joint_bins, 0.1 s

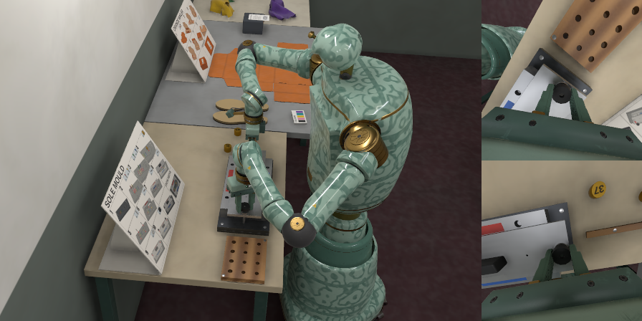R joints 93 45 -98 135 110 -102 133, 341 -155 94, 0 0 -100, -17 -99 0, 31. L joints 67 40 -65 122 119 -132 -135, 408 162 94, 0 0 -100, 97 23 0, 31. Torso joints 287. Base. Camera 623 1417 1262, -12 -78 -61, -99 13 4

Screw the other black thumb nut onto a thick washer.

129 127 127 127 128 127 130 57 128 128 128 128 128 128 128 57 128 128 128 128
